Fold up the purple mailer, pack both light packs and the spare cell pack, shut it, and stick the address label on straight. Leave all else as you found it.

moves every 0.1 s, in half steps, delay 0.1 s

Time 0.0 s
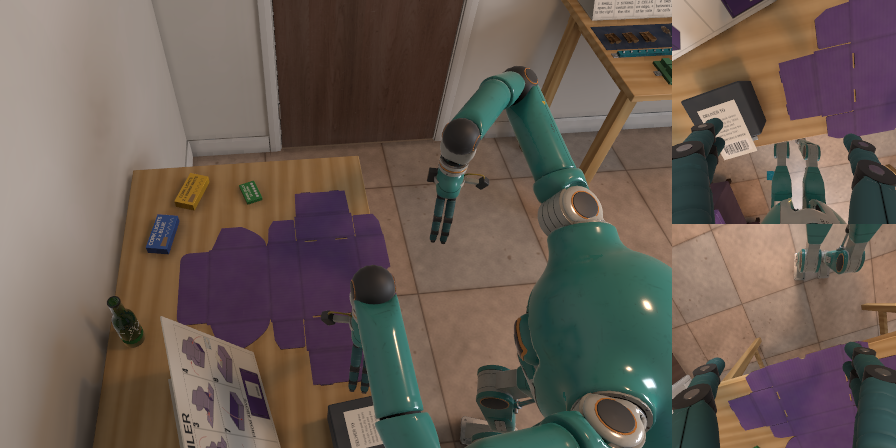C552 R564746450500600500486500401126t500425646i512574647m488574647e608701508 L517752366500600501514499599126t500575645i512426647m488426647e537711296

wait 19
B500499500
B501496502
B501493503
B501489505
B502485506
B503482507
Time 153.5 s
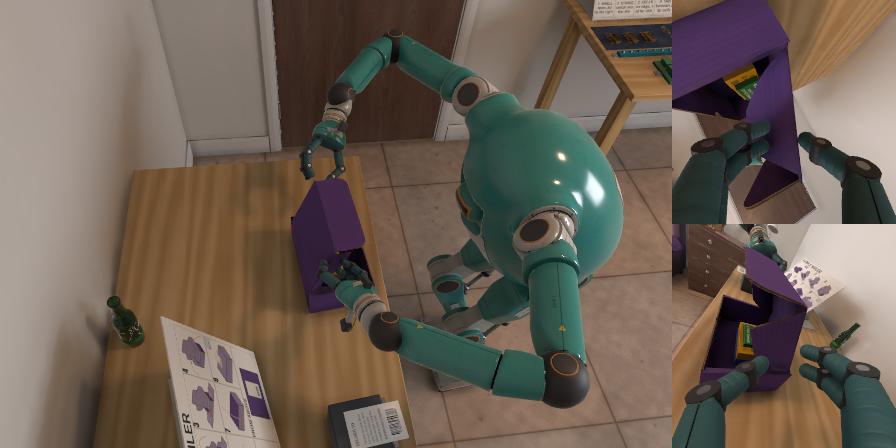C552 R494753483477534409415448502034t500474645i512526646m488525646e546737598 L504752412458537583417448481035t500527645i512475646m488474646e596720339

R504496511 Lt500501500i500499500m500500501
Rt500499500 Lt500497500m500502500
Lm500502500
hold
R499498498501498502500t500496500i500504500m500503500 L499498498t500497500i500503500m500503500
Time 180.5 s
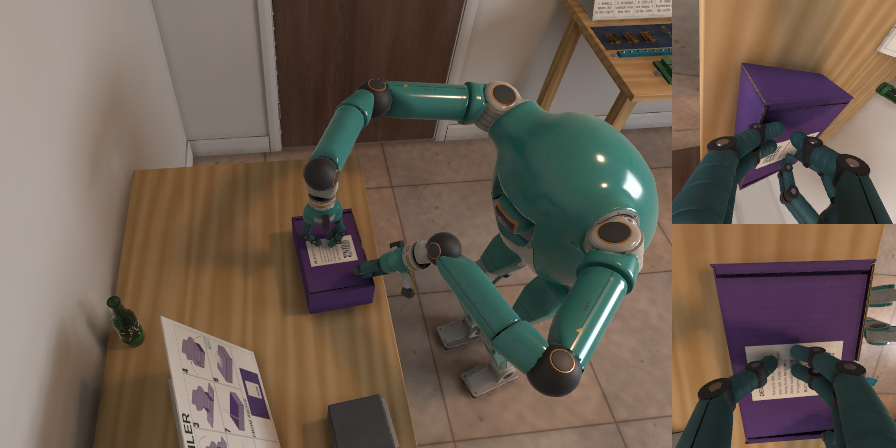C552 R500772447504600501597496523014t500484645i512515647m488515647e525717516 L520770424435572525427450454010t500516645i512492644m488485647e600732348

R551512509e498498526 Li500487504
R548512499t500501500e499494511 Li500486504e497504503
R537512478 Li500485504
R518512458 Li500484505
R491510461 Li500484504
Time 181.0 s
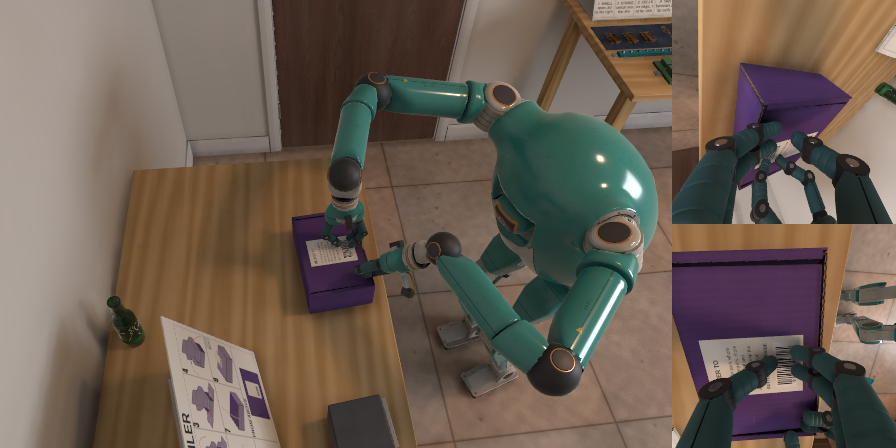C552 R510772446504600501597496523012t500486645i512515647m488515647e525716519 L520770424435572525427449454012t500516645i512490645m488485647e600732348

R467506471 Li500483504
R451504480 Li500482504
R444504484t500494503
R443504485t500493503 Li500481505
R445496486t500492503 L502510499i500481505
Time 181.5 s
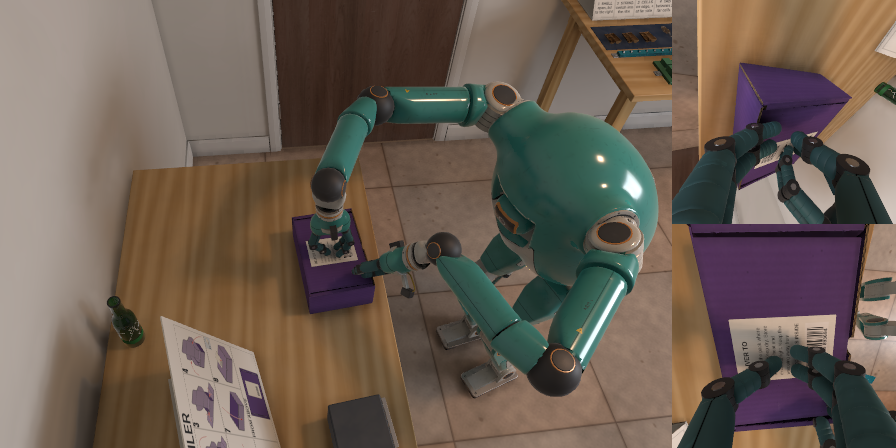C552 R499772439505600501597495523009t500489644i512515647m488515647e527718506 L520770424435572525427449454012t500516645i512489645m488485647e600732348

R465460495t500491504 L503472497i500480505
R490420508t500489502i500503500m500503500e508452493 L508430491t500504500i500476504m500496500
R506404538t500488500i500512500m500512500 L525406473t500512500i500478499m500488500
R513416565t500490499i500513500m500513500 L541418451t500513500i500496497m500487500
R514430582t500494499 L549430438t500509500i500504497
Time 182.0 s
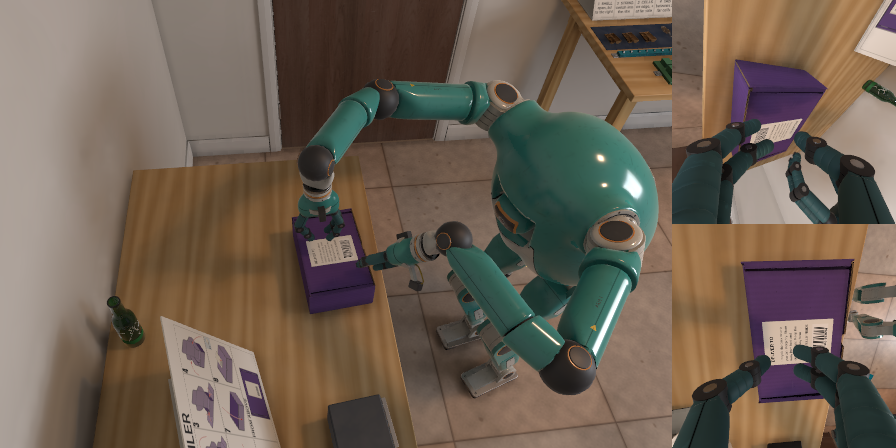C552 R495756444505600501597495523029t500475647i512520647m488521647e528710505 L523755419435572524427449455034t500523646i512464649m488479647e603725347

R515434579t500498499 L547434436i500508499
R510462549 L529460461i500505499
R503488516
L499502498
Li500501500
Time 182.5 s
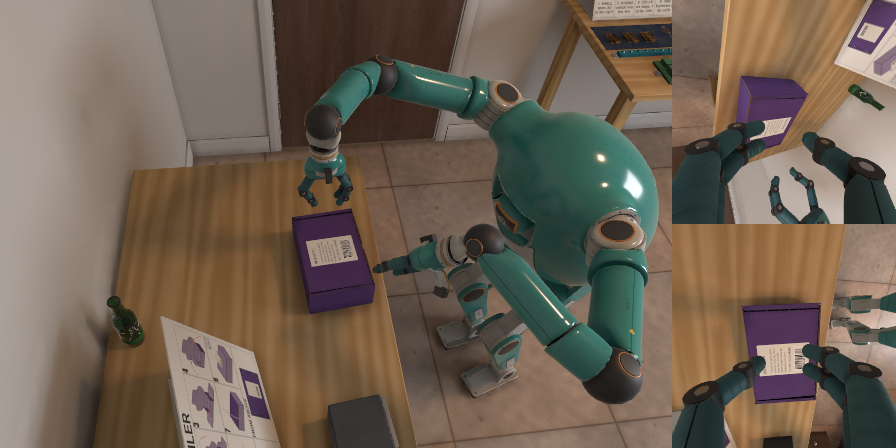C552 R497745457505600501597495523040t500471646i512528647m488528647e528705521 L531744409435572524427449455040t500529646i512472646m488472647e617718340

hold
hold
hold
L500500500
hold
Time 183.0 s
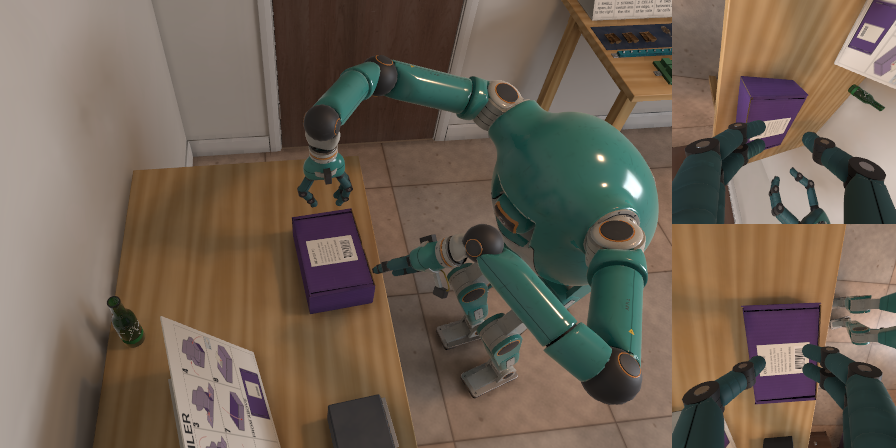C552 R497745457505600501597495523040t500471646i512528647m488528647e528705520 L531744409435572524427449455040t500529646i512472647m488472647e617718340

hold
hold
hold
hold
hold
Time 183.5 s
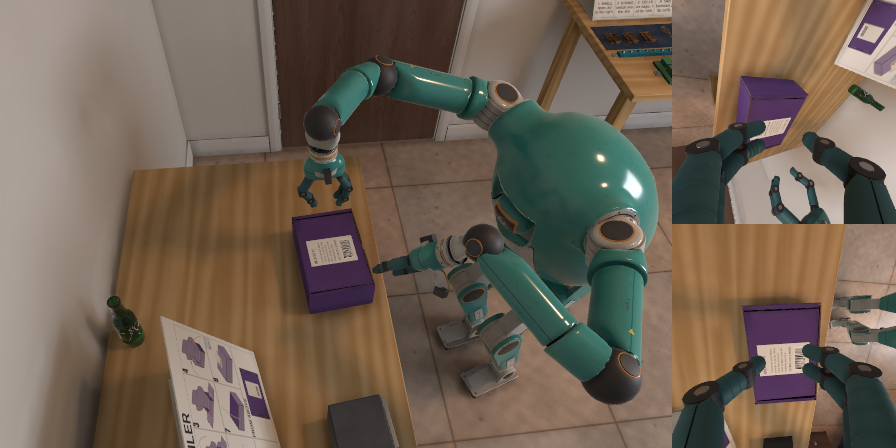C552 R497745457505600501597495523040t500471646i512528647m488528647e528705520 L531744409435572524427449455040t500529646i512472647m488472647e617718340

done
